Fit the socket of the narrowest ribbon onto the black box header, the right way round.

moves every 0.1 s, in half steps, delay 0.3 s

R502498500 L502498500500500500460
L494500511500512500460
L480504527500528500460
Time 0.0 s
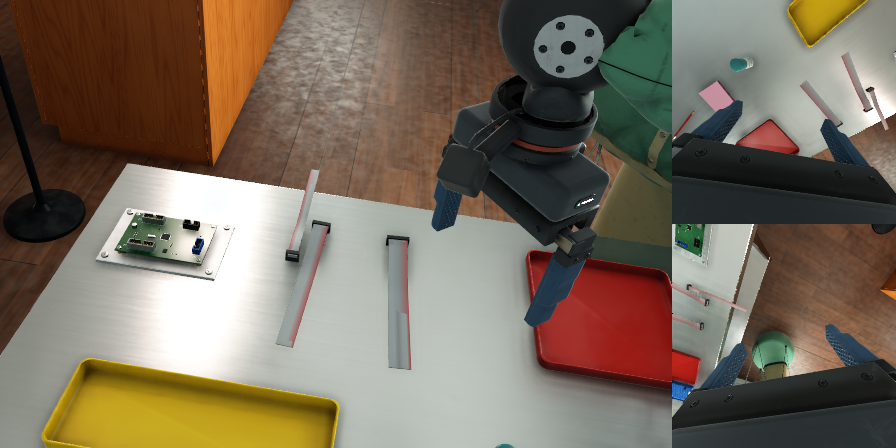C543 R487574468500600500450500587110e519539589 L539595337500600500450500587110e660557302

L467510545500546500460
R502496502 L457514554500556500463
L454516560500564500500e430510522
L454518560500564500500e427508525
L454518560500566502500e429512526
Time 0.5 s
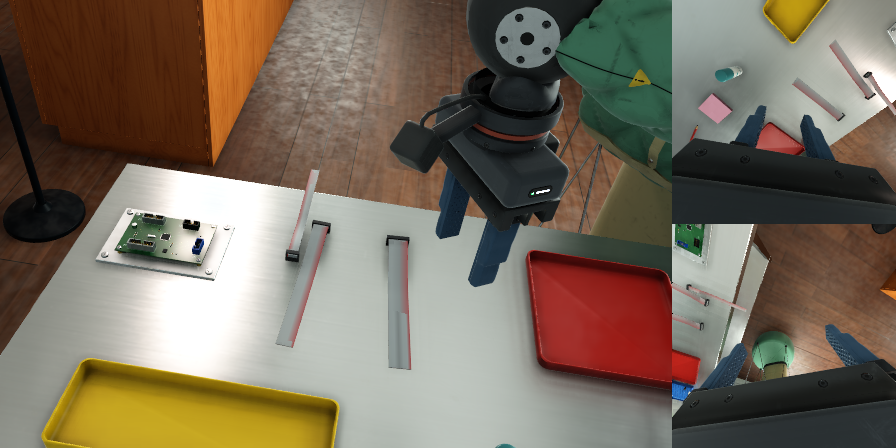C543 R487574468500600500450500587110e519539589 L534597343501600500471500596039e655558304

R504498499 L455518558500564502500e427518527
L457520556500562502500e429520527
R504496499 L457524556500562500500e429524529
L457526556500564500500e430522532
L455526556500564500500e430524534
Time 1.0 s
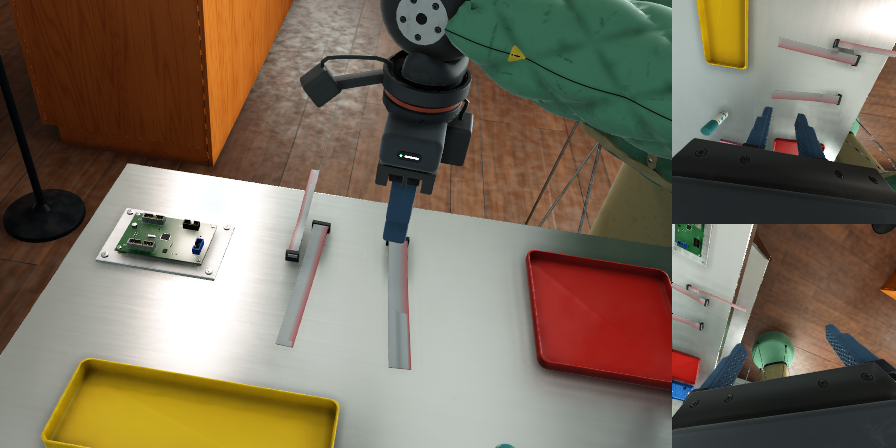C543 R487574468500600500450500587110e519539589 L522602358500600500528500596033e640559309

L457530554500564502500e434526532
L459534554500564502500e434528534
L462536551500564500500e438528535
L462542551500564500500e440534535
L462546547502564500500e446538532
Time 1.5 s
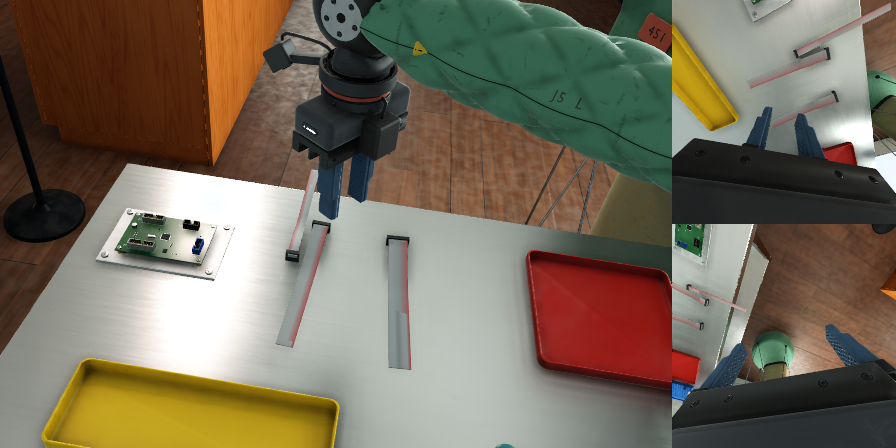C543 R487574468500600500450500587110e519539589 L510610373500600499575500566033e625563316

L470552540502562502500e449540531
L477554531500560502500e458540526
L484552522500554502500e469538519
L492544513500542500500
L499530506500528500500
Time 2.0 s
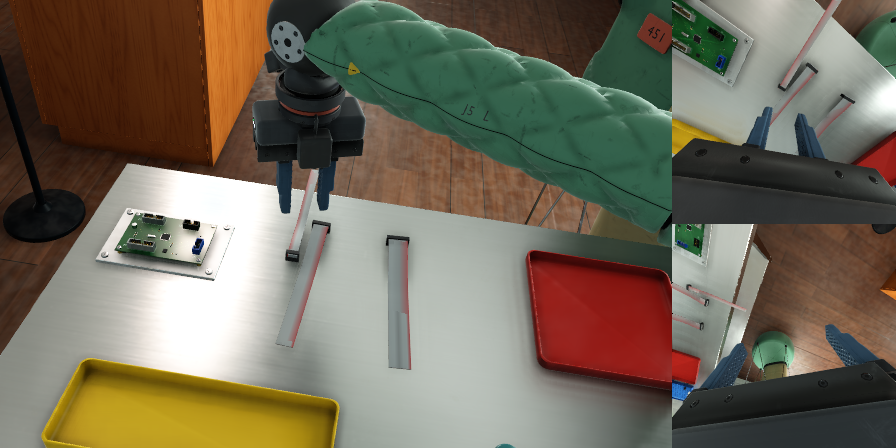C543 R487574468500600500450500587110e519539589 L500623385500600500599500515033e613570323

L502516500500516500500
L502506498
hold
hold
hold
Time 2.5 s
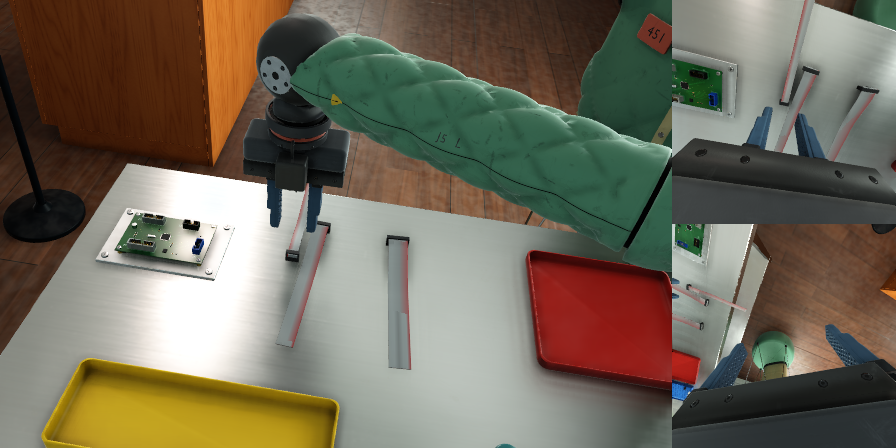C543 R487574468500600500450500587110e519539589 L498632387500600500599500486033e609576325

hold
L504496501
L506494499
hold
hold
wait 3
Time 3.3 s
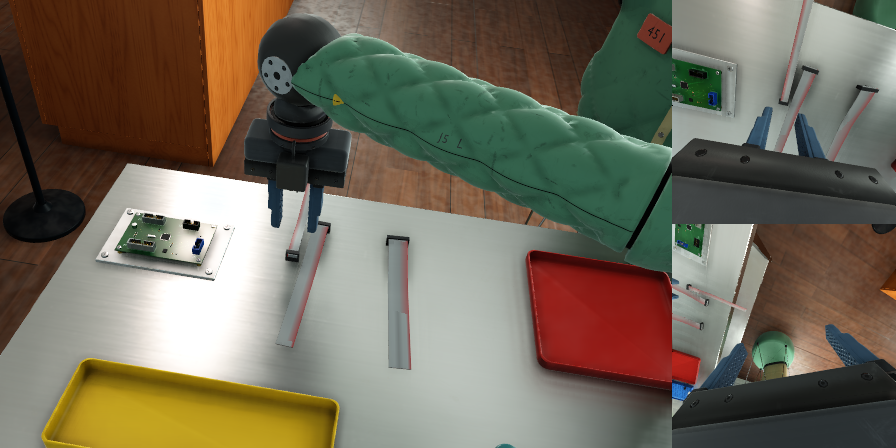C543 R487574468500600500450500587110e519539589 L498631387500600500599500486033e609576325

L504496499
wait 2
L502516500500500502492
L502536500
L502546498
L502540498
L502534498
L502526500e491518507
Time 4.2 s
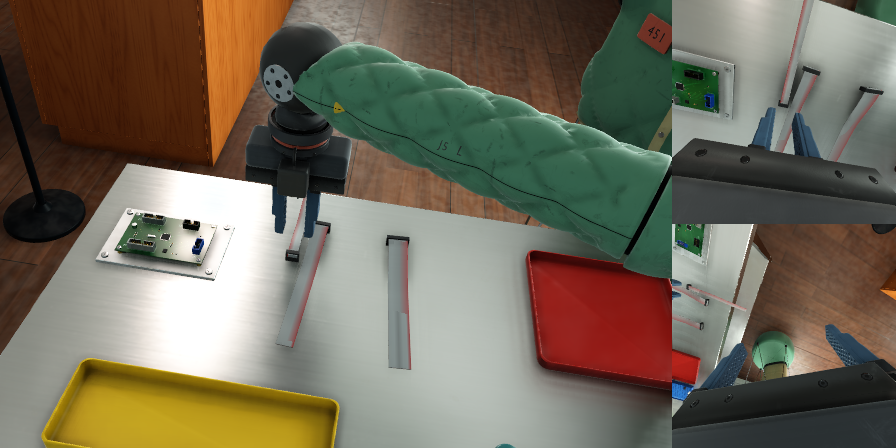C543 R487574468500600500450500587110e519539589 L499635387500600500599500486025e609578325

L502516500
L502508500
L504504499
hold
L502498498502500500475
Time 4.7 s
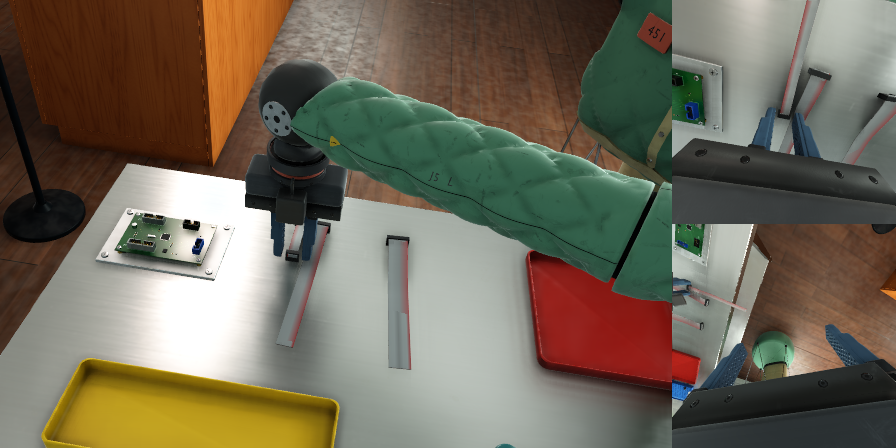C543 R487574468500600500450500587110e519538589 L498643387500600500599500486025e609582325

hold
hold
hold
hold
hold
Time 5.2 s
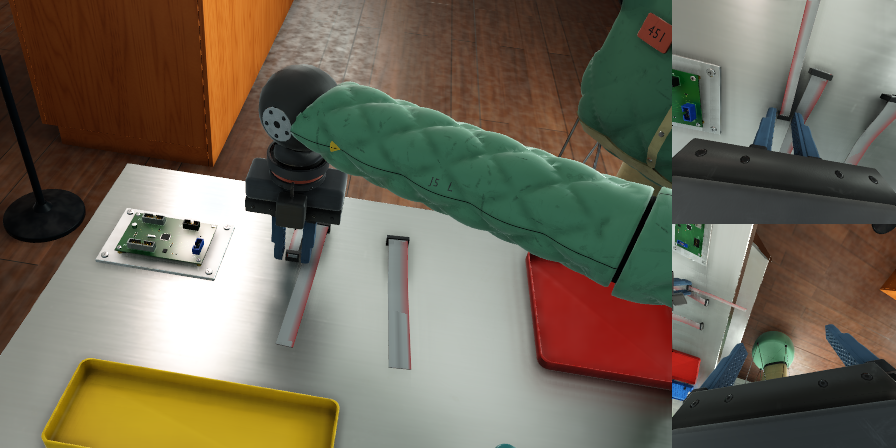C543 R487574468500600500450500587110e519539589 L498644387500600500599500486017e609583324

L504474501
L502446500
L500414498e493464509
L498402498500496500500e490456513
L498410498498476500500
L496432497500452500500
L497448495500438500500
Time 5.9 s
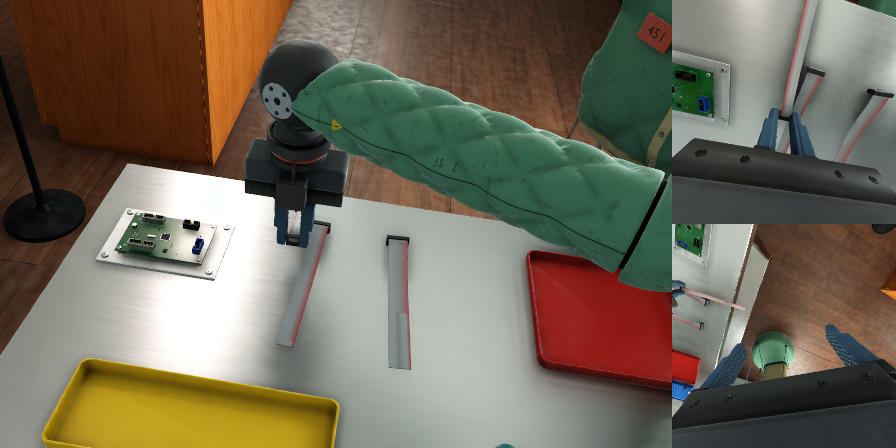C543 R487574468500600500450500587110e519539589 L498635387499600501599501486017e610578325

R502498498 L497454495500434500500e486482514
L497456495500434500500e485474516
L495454495500432500500
L493454495500432500500
L491456495500432500500
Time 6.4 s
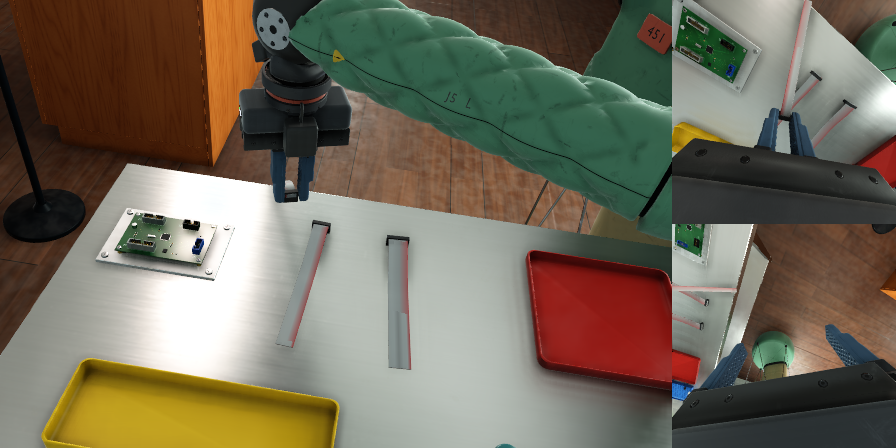C543 R487574468500600500450500587110e519539589 L497619386500600500597500526017e609569326

L487456492500432500500e483480520
L485458490500434500500e483478522
L483458489500432502500e478482523
L482462487500432502500e478486523
L476466484500432502500e474488526
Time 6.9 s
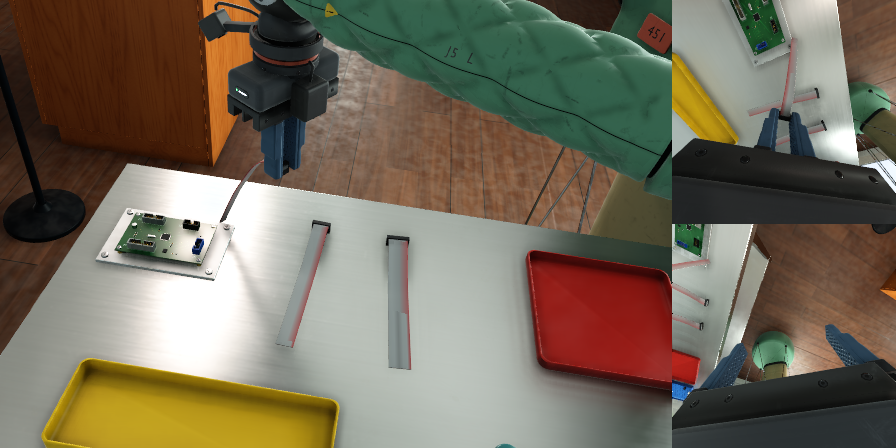C543 R487574468500600500450500587110e519539589 L494608385500600500564500576017e608562329

L472472484502432500500e471490530
L468476483502430500500e469492532
L469480481500432502500e467496531
L467488481500434502500e465500533
L465492480500432500500e464504537
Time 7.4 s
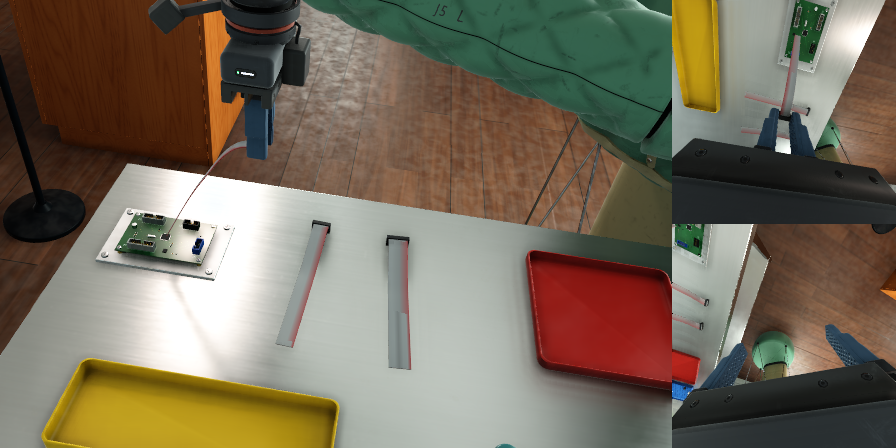C543 R487574468500600500450500587110e519539589 L488599381500600500509500600017e605556333

L465496478500432500500e464506537
L465500480500432502500e462508537
L465502478500432502500e462512537
L467504481500434502500e457512540
L467506479500432500500e457512544
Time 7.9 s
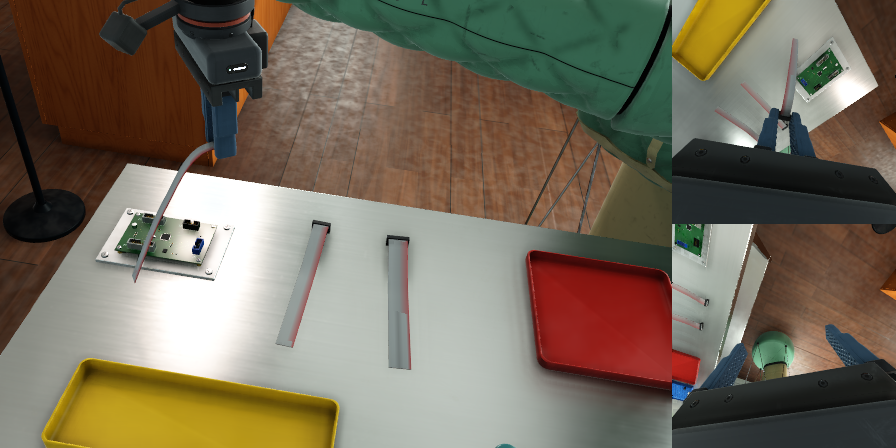C543 R487574468500600500450500587110e519539589 L478597377500600500451500587017e599553340

L467510479500432502500
L467516481500434502500
L470528483500440502500
L477558492500462500500e460544534
L485586504e468550525
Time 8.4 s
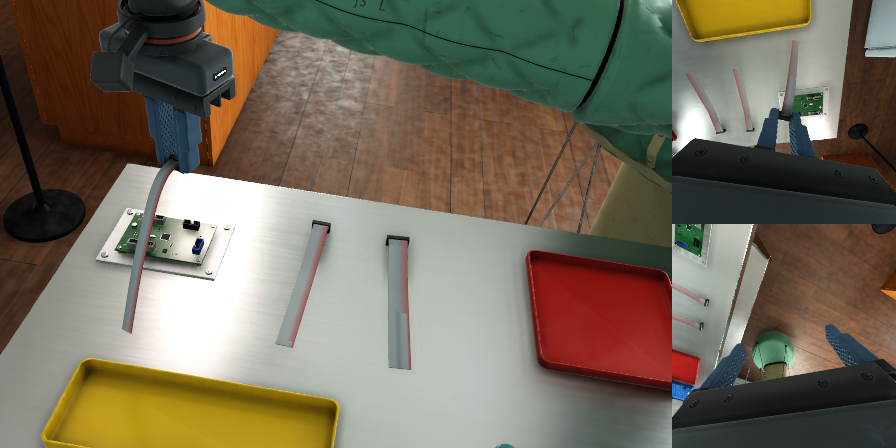C543 R487574468500600500450500587110e519539589 L468599371500600500410500543017e593554346

L497600530500498500500
L507592558
L514582577
L517568584
L516552577e478528523
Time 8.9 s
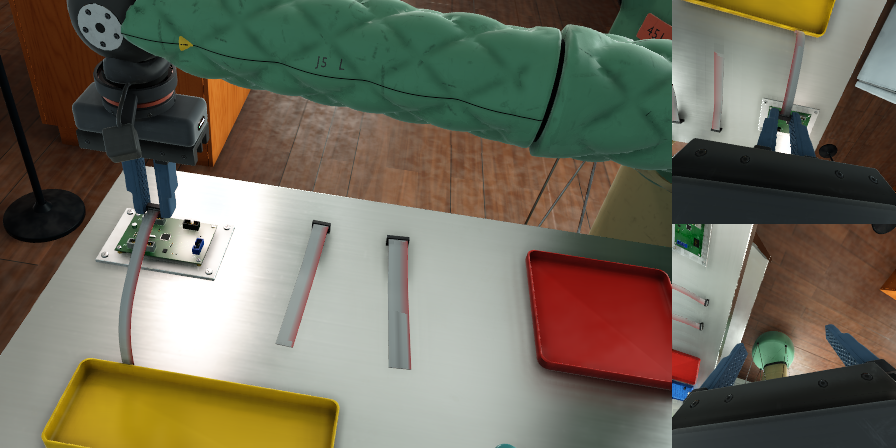C543 R487574468500600500450500587110e519539589 L462616371500600500401500516017e588561350

L514536567e478524525
L509520548e478520525
L507512531500500500500
L506502515
hold
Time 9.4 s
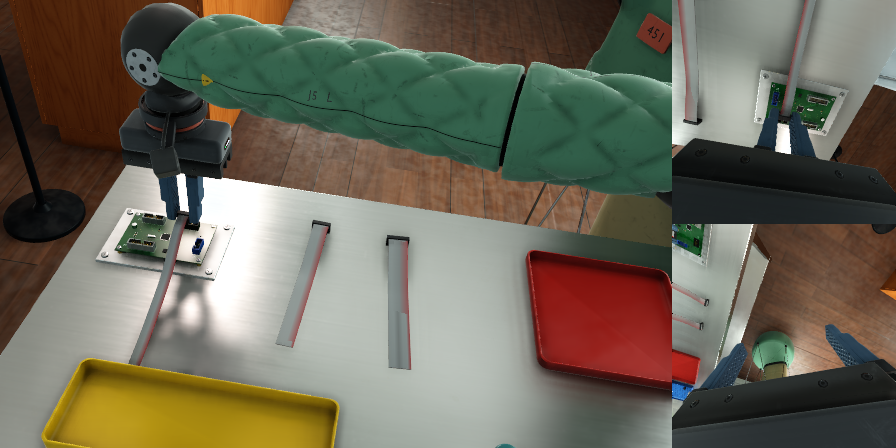C543 R487574468500600500450500587110e519539589 L465633391500600500401500516017e586568350

hold
hold
hold
hold
hold
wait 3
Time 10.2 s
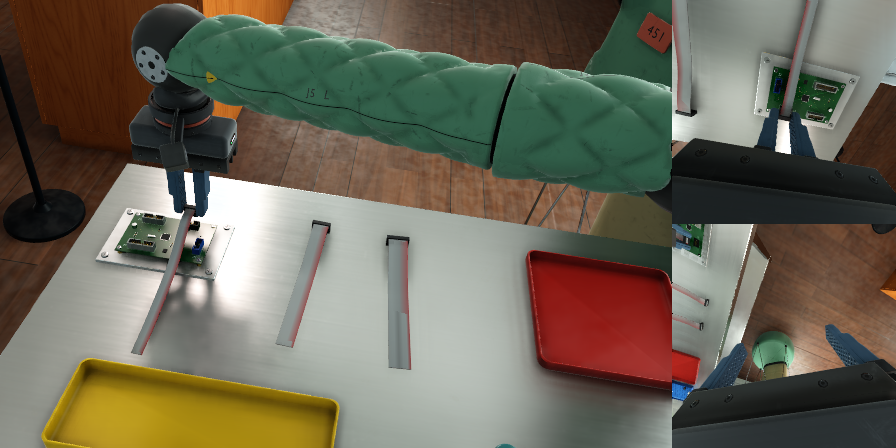C543 R487574468500600500450500587110e519538589 L466635395500600500401500516017e586569351

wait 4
L501502504
L499508506500498502500
L499512508
L499512504500498500500
L502510502498498500500
L502508500
L504504501
L504504499
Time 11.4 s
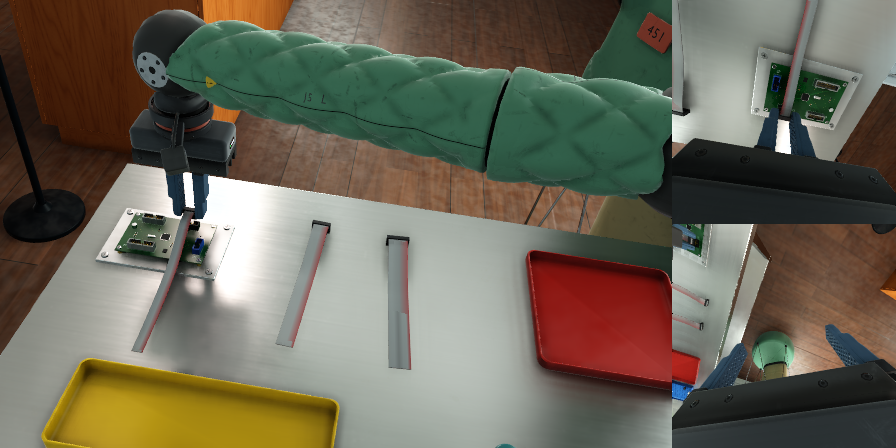C543 R487574468500600500450500587110e519538589 L465637397500600500401500515017e585570352

L504504499
hold
L502502500
hold
hold
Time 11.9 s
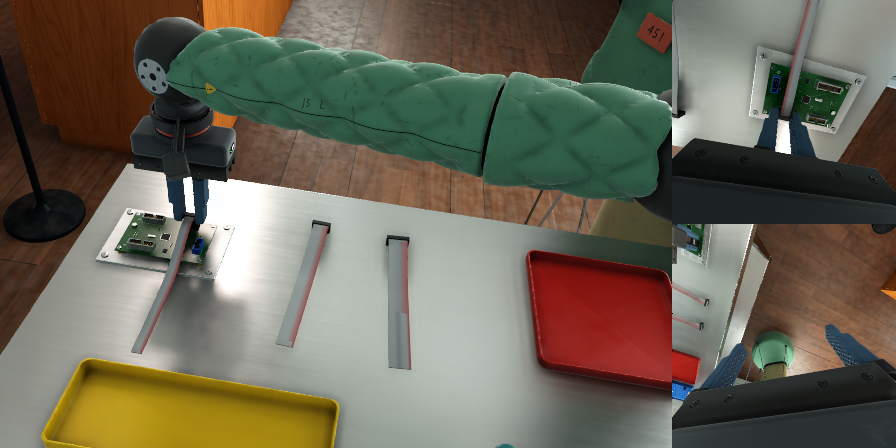C543 R487574468500600500450500587110e519538589 L465639397499600499401500514017e585571352

L502506500
L502510500
L502514500
L502520500
L502524500
L502528500502500500500
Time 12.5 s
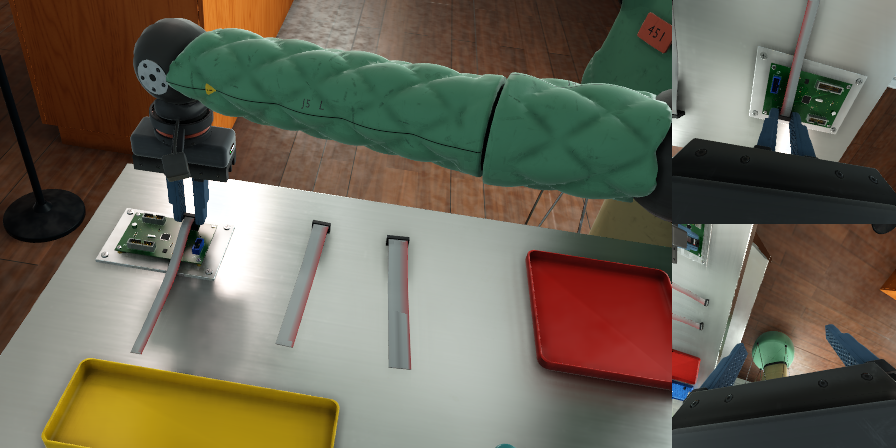C543 R487574468500600500450500587110e519538589 L465640397500600499401500514017e584571353

L502524500
hold
hold
L504508501
L504500501
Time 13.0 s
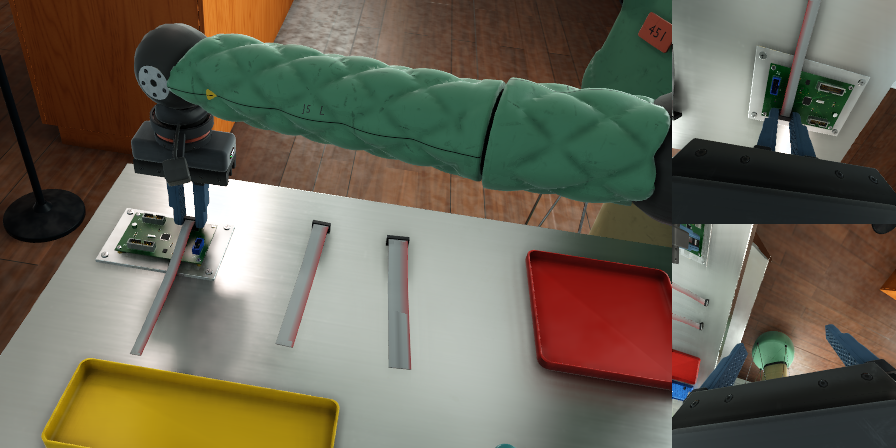C543 R487574468500600500450500587110e519539588 L465641397500600499401500514017e584573353

L504496501
L504494501
hold
hold
hold
L502492500
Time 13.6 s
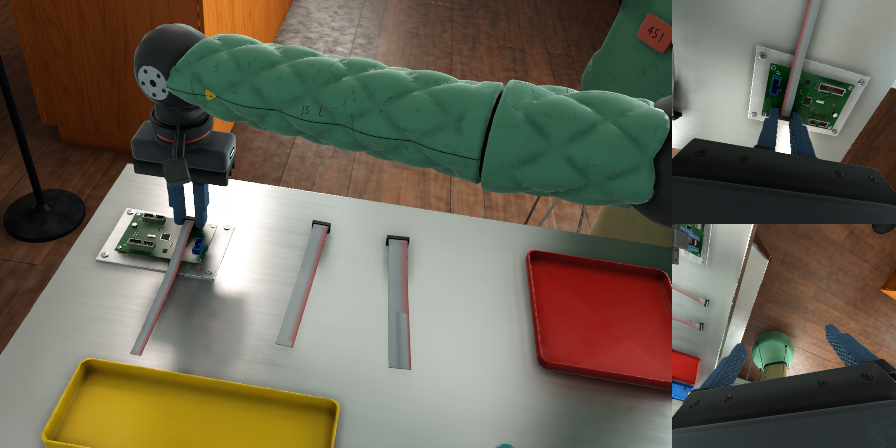C543 R487574468500600500450500587110e519539588 L465641397500600499401500514017e584573352

L502492500500500500510
hold
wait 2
L504496499500500500516
L504480499e489498517
L504458499
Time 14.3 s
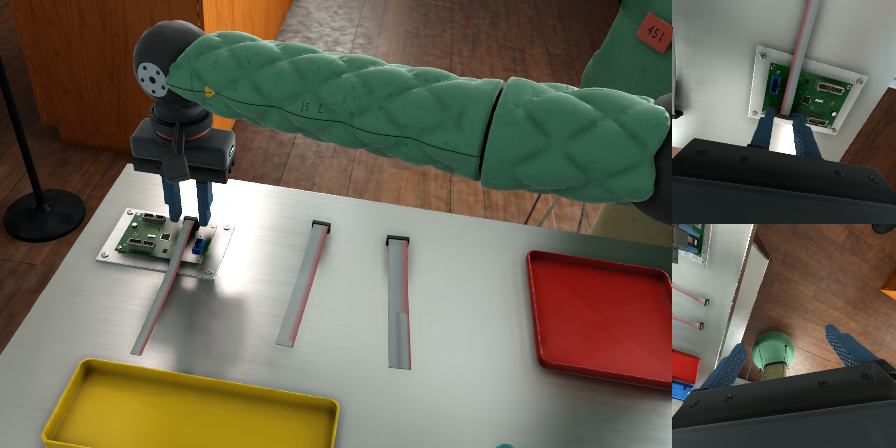C543 R487574468500600500450500587110e519538589 L465640397500600499401500514027e584572352

L502430500
L504416501
L504420501e491474521
L504440499e489482521
L502464498e489494519
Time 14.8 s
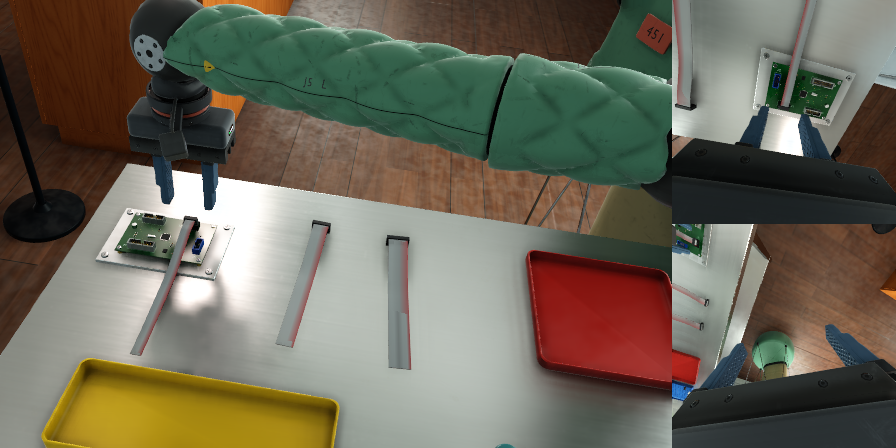C543 R487574468500600500450500587110e519539589 L465630397499600499401500514043e585568353

hold
L502498500
hold
hold
hold
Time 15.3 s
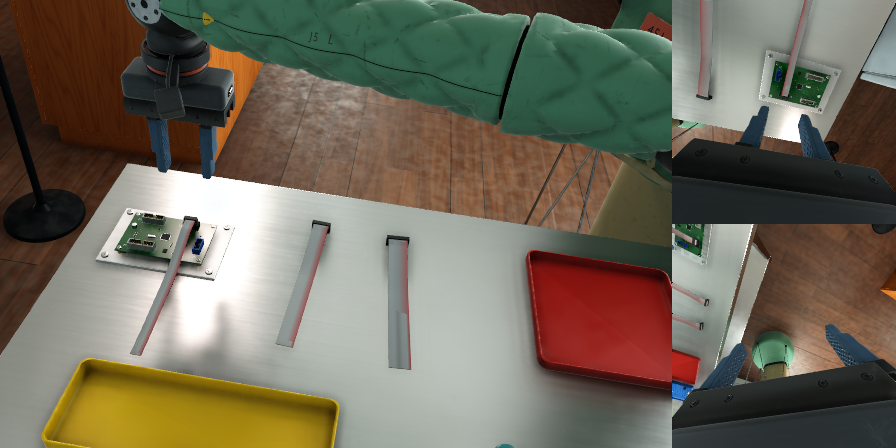C543 R487574468500600500450500587110e519538589 L465621397500600499401500514043e586561353

hold
hold
hold
hold
hold
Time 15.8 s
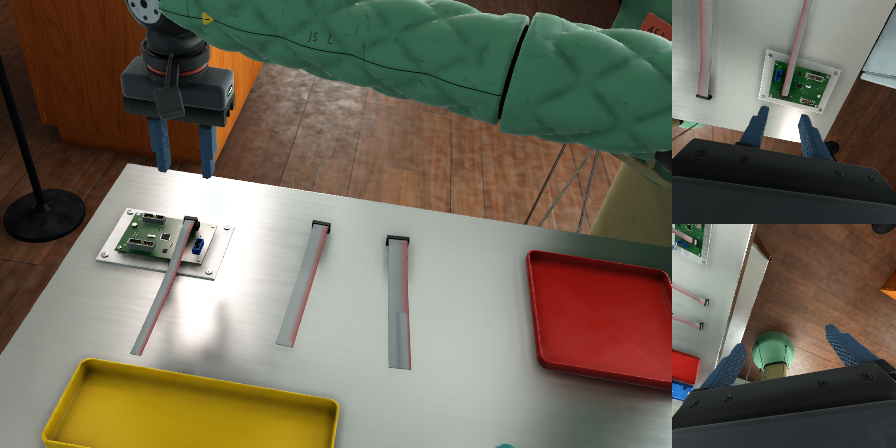C543 R487574468500600500450500587110e519538589 L465620397500600499401500514043e586561353

hold
hold
hold
hold
hold
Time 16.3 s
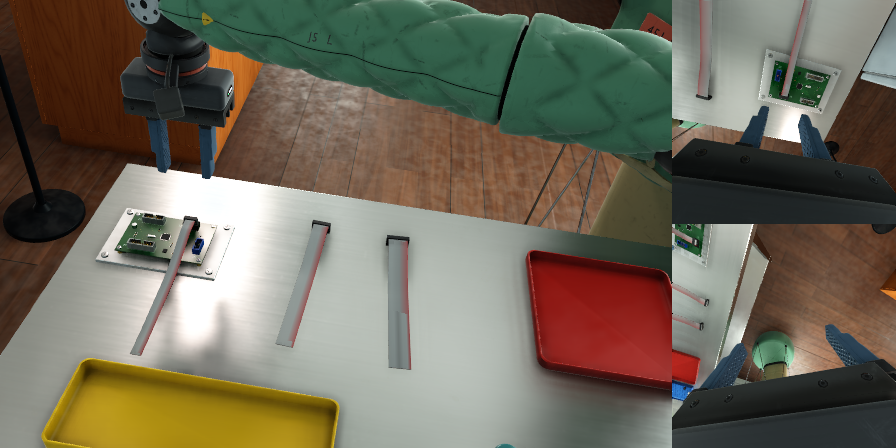C543 R487574468500600500450500587110e519538589 L465621397500600499401500514043e586561354

done
